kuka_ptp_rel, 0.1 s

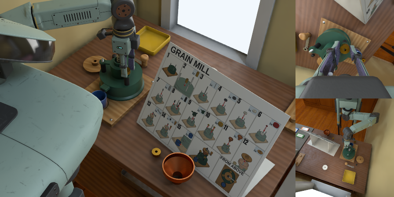R joints -65 111 77 115 66 92 -154, 640 21 151, 0 0 -100, -98 -19 0, 28. Torso joints 612. Base. Camera -171 -456 1004, 61 30 -73, 43 -90 -1

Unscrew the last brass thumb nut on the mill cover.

PTP_REL {A1 0.61, A2 -1.65, A3 -0.81, A4 -0.10, A5 0.89, A6 1.61, A7 12.19}
GRIP(36.0)
